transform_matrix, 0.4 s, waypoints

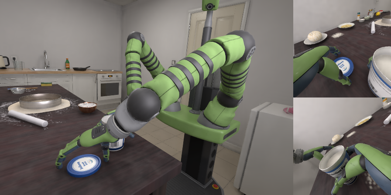R 669 94 44, 39 82 -43, 91 -43 0, 92, tips 15 -16 141, 23 91 144, 6 93 144. L 770 146 19, -15 -34 -93, -90 43 -2, 110, tips 20 -12 150, 25 -135 135, 6 -139 140. Camera 942 544 321, -65 -72 -23, -75 66 6
right matrix: 0.179 0.905 0.386 0.669 0.386 -0.425 0.818 0.094 0.905 0.003 -0.426 0.044; gripper: 0.092; thumb: 0.015 -0.016 0.141; index: 0.023 0.091 0.144; middle: 0.006 0.093 0.144
left matrix: -0.406 -0.902 -0.149 0.770 -0.834 0.432 -0.344 0.146 0.375 -0.016 -0.927 0.019; gripper: 0.110; thumb: 0.020 -0.012 0.150; index: 0.025 -0.135 0.135; middle: 0.006 -0.139 0.140

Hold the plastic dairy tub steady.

right matrix: 0.180 0.905 0.385 0.669 0.386 -0.426 0.819 0.094 0.905 0.001 -0.426 0.044; gripper: 0.069; thumb: 0.016 -0.002 0.148; index: 0.022 0.080 0.144; middle: 0.006 0.084 0.143
left matrix: -0.408 -0.901 -0.146 0.769 -0.833 0.433 -0.345 0.145 0.374 -0.019 -0.927 0.016; gripper: 0.098; thumb: 0.020 -0.014 0.150; index: 0.024 -0.124 0.139; middle: 0.007 -0.127 0.145
